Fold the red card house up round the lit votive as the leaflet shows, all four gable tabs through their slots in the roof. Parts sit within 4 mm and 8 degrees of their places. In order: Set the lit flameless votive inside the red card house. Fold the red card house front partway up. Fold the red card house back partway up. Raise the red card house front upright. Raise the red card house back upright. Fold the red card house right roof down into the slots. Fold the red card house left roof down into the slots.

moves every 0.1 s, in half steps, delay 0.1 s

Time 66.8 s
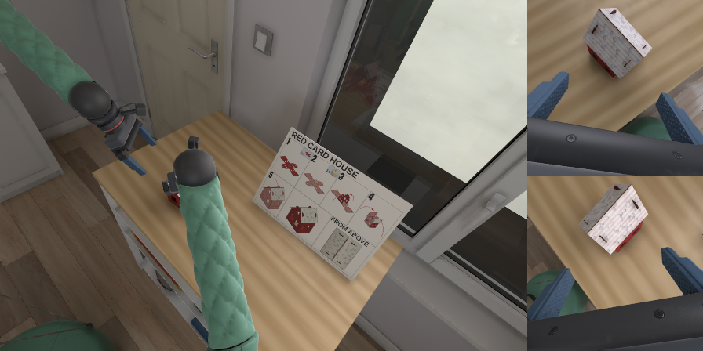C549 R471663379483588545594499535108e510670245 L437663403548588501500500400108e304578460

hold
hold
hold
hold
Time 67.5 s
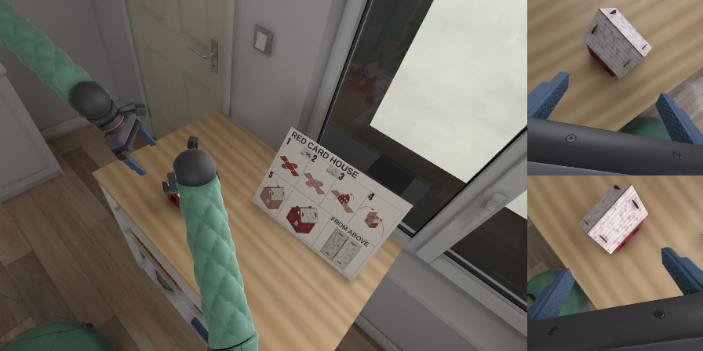C549 R471663379483588545593499536108e510670245 L437663403548587501500500400108e304578460

done
